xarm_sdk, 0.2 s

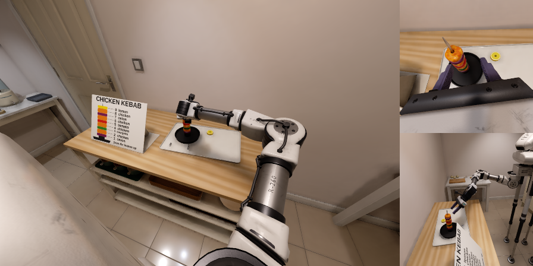R 791 427 193, 67 37 -64, 48 -88 0, 63. Base. Camera 244 43 608, 67 39 -63, 50 -86 0
arm.set_servo_cartesian([790.5, 426.5, 192.8, 179.8, -49.9, 28.8])
arm.set_gripper_position(489)
base.move(0.0, 0.0, 0.0)

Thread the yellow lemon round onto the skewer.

arm.set_servo_cartesian([806.2, 399.6, 173.8, 179.8, -49.9, 29.8])
